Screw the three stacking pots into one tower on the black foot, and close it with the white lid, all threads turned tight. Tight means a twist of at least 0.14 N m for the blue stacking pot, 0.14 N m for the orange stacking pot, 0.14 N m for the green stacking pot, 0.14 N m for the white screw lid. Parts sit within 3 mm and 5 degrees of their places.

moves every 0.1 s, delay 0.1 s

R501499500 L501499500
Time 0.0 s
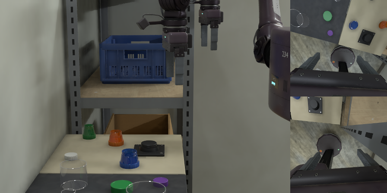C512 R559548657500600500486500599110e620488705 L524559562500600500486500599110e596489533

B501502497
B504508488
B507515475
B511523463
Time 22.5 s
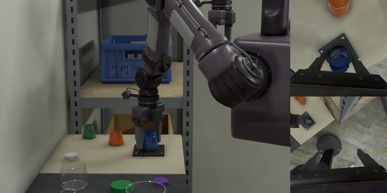C512 R567548645500600500553500585110e645488643 L507620612500600500564500577078e517498553

L500482499500468500500
L499476499500454500500
L496474501500447500500e484503484
L492476505500445500500e481509488
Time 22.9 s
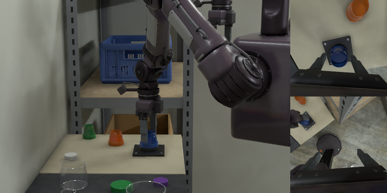C512 R567548645500600500553500585110e645488643 L506612612500600500514500599074e512497547

L485485509500445500500e484513497
L479493514500445500500
L476497516500444500500
L476499516500445500500
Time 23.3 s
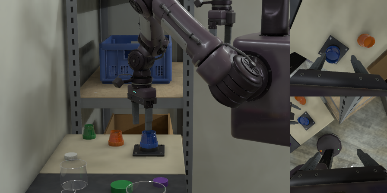C512 R567548645500600500553500585110e645488643 L499606617500600500434500575074e506504548

L477501515500445500500
L477503515500444500500
L476504515500444501500
L477505515500445501500
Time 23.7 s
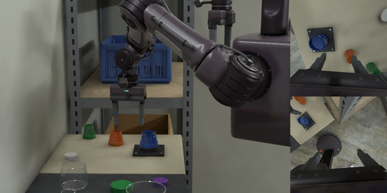C512 R567548645500600500553500585110e645488643 L488607625501600500400501499074e502514554

L480507513500447501500
L484508510501451500500
L490507506501463500500e499514509
L495505502500477501500e503506509
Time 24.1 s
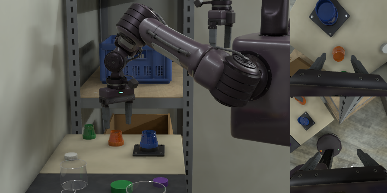C512 R567548646500600500553500585110e645488643 L480610631501600500429501429074e501523560

L499502500500489501500
hold
L500500498
L500500498500500500500
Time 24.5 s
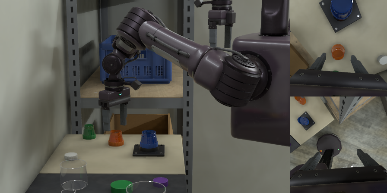C512 R568548645500600500553500585110e645488643 L479611631500600500441500419074e501523560

hold
L501504499
L501511499
L500518499
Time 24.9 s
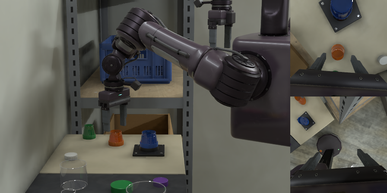C512 R567548645500600500553500585110e645488643 L479613631500600500441500419074e500525561

L500522499
L501521499
L500517499
L500512499
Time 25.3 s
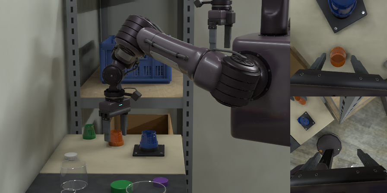C512 R567548645500600500553500585110e645488643 L479622631500600500441500419074e499530562

L501507499
L501503498
hold
hold
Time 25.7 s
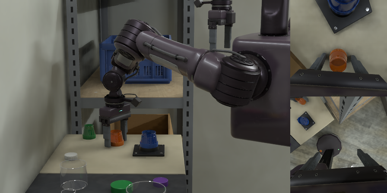C512 R567548645500600500553500585110e645488643 L479625631500600500441500419074e499531562

L500499499500500500467
hold
hold
hold
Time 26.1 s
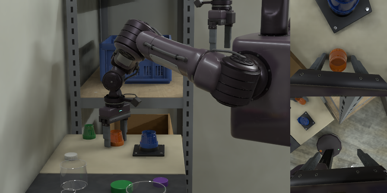C512 R567548645500600500553500585110e645488643 L479625631500600500441500419074e499531562

hold
hold
hold
hold
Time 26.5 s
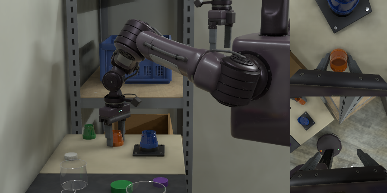C512 R567548645500600500553500585110e645488643 L479625631500600500441500419051e499531562

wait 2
L501494498500486500500
L502488498500471500500
L504481496501458500500
L507475493500449500500e497492491
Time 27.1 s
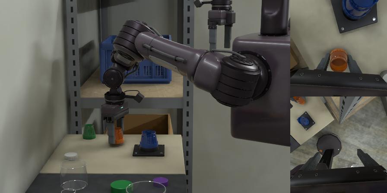C512 R567548646500600500553500585110e645488643 L480621631500600500477500403051e497531560

L512474490500447500500e498487490
L516476488500448500500e497488488
L518479486500448499500e496490487
L520483485500448499500e495494486
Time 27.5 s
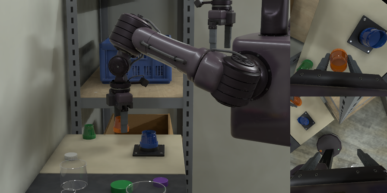C512 R568548645500600500553500585110e645488643 L486610626500600500555501416051e495525554

L521486484500449499500e496492486
L523489483499450499500e495496486
L523491483499451500500e497495488
L523495483500451500500e496497487
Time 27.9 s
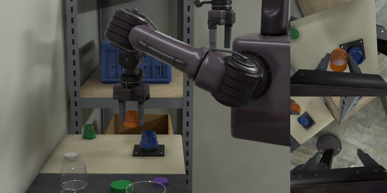C512 R567548645500600500553500585110e645488643 L495605619499600500598500478051e493522547

L523496483500450499500e499491487
L521499484500449499500e502488490
L519501485500449500500e499496492
L514503490500455500500e499498495
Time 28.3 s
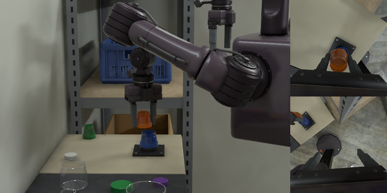C512 R568548645500600500553500585110e645488643 L505605613499600500585501552051e493519542

L508505494500464499500e504491498
L503504497500478499500e505491500
hold
hold
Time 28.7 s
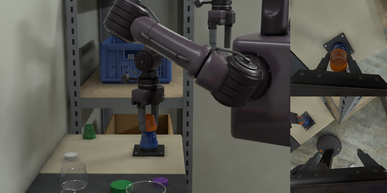C512 R567548645500600500553500585110e645488643 L507607612500600500562500579051e494516541

L501502499
L501505499
L501506499
L501505499
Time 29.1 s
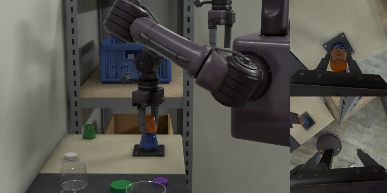C512 R567548645500600500553500585110e645488643 L507608612500600500562500578051e494518541

L501504499
L501503499
hold
hold
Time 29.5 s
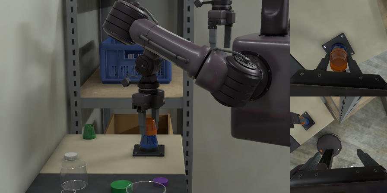C512 R567548645500600500553500585110e645488643 L507610612500600500562500578051e494518542

L500501498500514500500
L500501498500531500500
L500501498500543500500e506490502
L500501498500551500500
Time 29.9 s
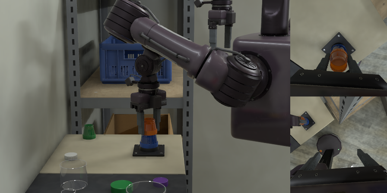C512 R567548645500600500553500585110e645488643 L507610612500600500588500548051e495516542

L501501498500554500500
L501501498500554500500e509488503
L501501498500555500500
L501501498500555500500
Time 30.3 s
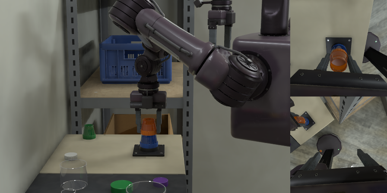C512 R567548645500600500553500585110e645488643 L507610612500600500595500468051e499510543

L501501498500554500500e511488504
L501501498500554500500
L501501498500555500500
L501501498500555500500e513488505
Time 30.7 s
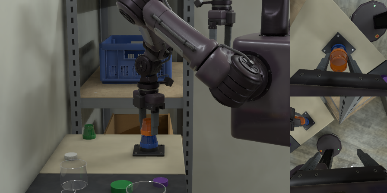C512 R567548645500600500553500585110e645488643 L507610612500600500540500408051e503505544

L501501498500554500500
L501501498500554500500
L501501498500555500500
L501501498500555500500e507495504
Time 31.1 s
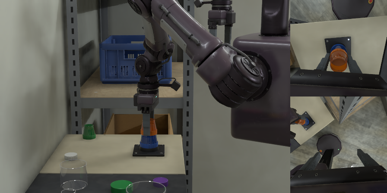C512 R567548645500600500553500585110e645488643 L507610612500600500459500409051e509500545

L501501498500554500500e500500502
L501501498500554500500e497503500
L501501498500554500500e500501501
L501501498500555500500e499501501
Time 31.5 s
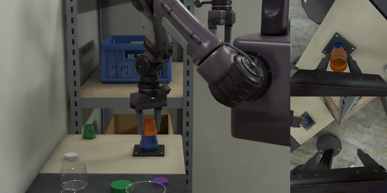C512 R567548645500600500553500585110e645488643 L507610612500600500405500468051e509500545

L501501498500555500500e500500502
L501501498500554500500e500501501
L501501498500554500500e498503500
L501501498500554500500e499501501
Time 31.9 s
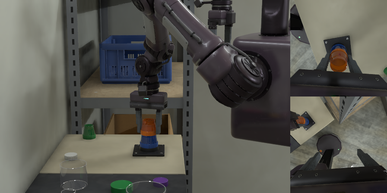C512 R567548645500600500553500585110e645488643 L507610612500600500413500549051e509500545

L501501498500554500500e500500502
L500501498500554500500e499501502
L500501498500555500500e502500502
L500501498500555500500
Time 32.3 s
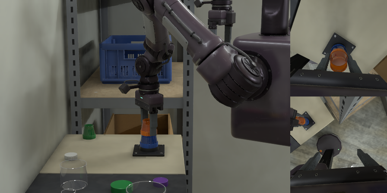C512 R568548645500600500553500585110e645488643 L507610612500600500478500597051e510499546

L500501498500554500500
L500501498500552500500
L500501498500546500500
L501501498500537500500e523488511
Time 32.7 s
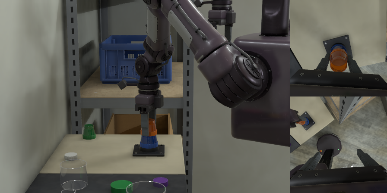C512 R568548645500600500553500585110e645488643 L507611612500600500552500585051e516495548

L501501498500521500500
Le509497505
hold
hold
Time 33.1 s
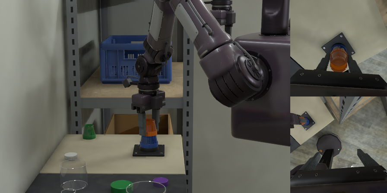C512 R567548645500600500553500585110e645488643 L507611612500600500567500574051e522493550

L500501498500500500510
hold
hold
hold
hold
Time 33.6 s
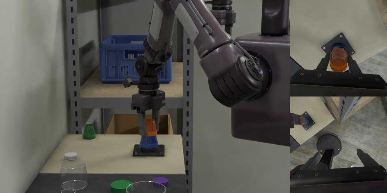C512 R568548645500600500553500585110e645488643 L507611612500600500568500574061e521493550

hold
L501499499500497500500
L501499499500484500500
L501499499500470500500
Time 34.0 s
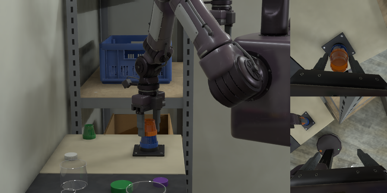C512 R568548645500600500553500585110e645488643 L507611612500600500559500580061e520493550

L500499499500458500500
L500499500501450500500e478512493
L500499499501447500500e467522490
L500499499500446500500
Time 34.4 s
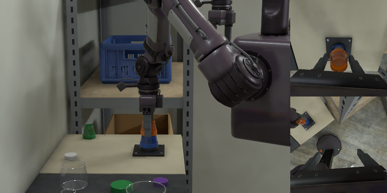C512 R568548645500600500553500585110e645488643 L507611612500600500491500600061e510499546

L500500498500446500500
L501500499500446500500
L501499499500447500500
L500499499500446500500
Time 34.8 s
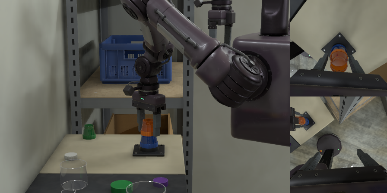C512 R568548645500600500553500585110e645488643 L507611612500600500421500561061e503505544

L500499499500446500500
L500500498500446500500
L501500499500447500500
L501499499500446500500
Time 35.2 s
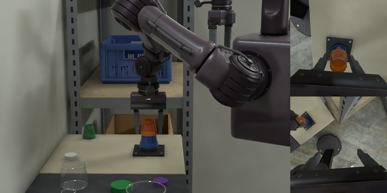C512 R567548645500600500553500585110e645488643 L507611612500600500402500482061e498512542

L500499499500446500500e493511501
L500500499500446500500e497506501
L501500499500446500500
L501499498500446500500
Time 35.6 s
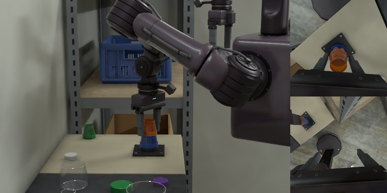C512 R567548645500600500553500585110e645488643 L507611612500600500447500415061e495516542

L500499499500446500500e494511501
L500500499500447500500e500501502
L501500499500447500500
L501499499500446500500e499503501
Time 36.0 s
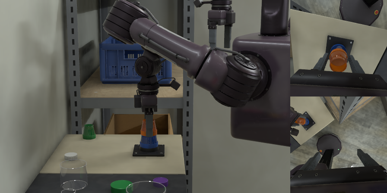C512 R567548645500600500553500585110e645488643 L507611612500600500526500403061e493518542

L501499499500446500500e502497501
L501499498500446500500e502497501
L501499498500446499500e499502501
L500499499500446499500e500501501
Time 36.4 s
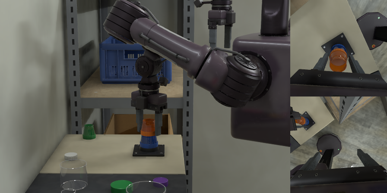C512 R568548645500600500553500585110e645488643 L507610612500600500589500455061e494518542

L500500499500446500500e500501501
L500499499500446500500e501499501
L501499499500446500500
L501499499500448500500e496508501
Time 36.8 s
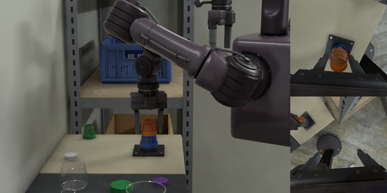C512 R567548645500600500553500585110e645488643 L507610612500600500594500535061e493519542

L500500499500455500500
L500500499500464500500
L500499499500479500500
L500499498500493500500
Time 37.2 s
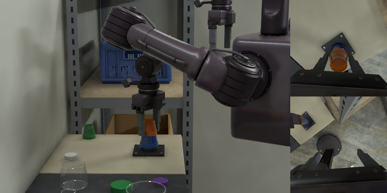C512 R567548645500600500553500585110e645488643 L507610612500600500562500578061e492522542

hold
L501499499500501500480
hold
hold
